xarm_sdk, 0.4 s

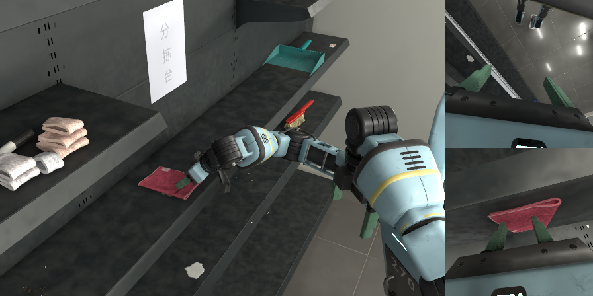R 554 -523 1138, 49 -48 -73, 70 71 1, 52. L 293 -56 1348, 0 0 -100, 0 100 0, 110. Camera 735 515 1949, -23 -80 -55, -96 27 1
right.set_servo_cartesian([553.7, -523.0, 1138.3, 179.5, 43.4, 135.1])
right.set_gripper_position(402)
left.set_servo_cartesian([292.6, -56.5, 1347.8, -179.9, 0.1, 180.0])
left.set_gripper_position(850)

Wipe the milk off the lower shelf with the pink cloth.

right.set_servo_cartesian([560.9, -498.4, 1135.4, 179.7, 42.9, 135.2])
right.set_gripper_position(403)
left.set_servo_cartesian([293.2, -57.0, 1347.5, -180.0, 0.1, 179.9])
